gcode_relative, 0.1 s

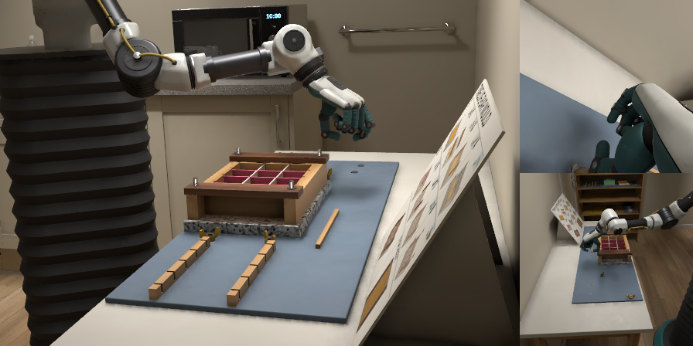R 496 -532 109, 0 -1 -100, 78 -62 0, 14, tips 17 27 106, 17 68 108, 6 44 74, -10 40 66, -21 39 60. Base. Camera 0 -1784 387, 24 94 -24, 97 -25 -4

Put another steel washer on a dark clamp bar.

G91 G1 X11.0 Y20.4 Z-0.3 A0.2 B-0.1 C1.4 S14.5
